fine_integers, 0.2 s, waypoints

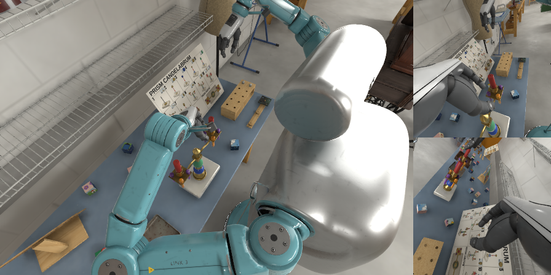R 479 -340 363, 0 0 -100, 34 94 0, 17, tips 15 25 124, 16 69 125, 7 44 74. L 361 37 354, -30 -30 -91, -69 73 -1, 20, tips 15 -22 124, 16 -71 125, 6 -43 74. Base. Camera 145 347 875, 31 -46 -83, -85 -52 -3
47887,-33983,36315,5377,30934,-72,1660,1481,2480,12421,1560,6894,12532,660,4384,7370,36081,3741,35390,10051,-25394,2395,1977,1504,-2244,12420,1552,-7110,12511,613,-4331,7426,0,0,0

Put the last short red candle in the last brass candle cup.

47888,-34000,36301,5380,30935,-86,1689,1495,2466,12423,1555,6917,12530,656,4360,7367,33413,8440,35827,10001,-25374,2291,1988,1517,-2234,12422,1547,-7098,12504,605,-4344,7451,1,-7,-2
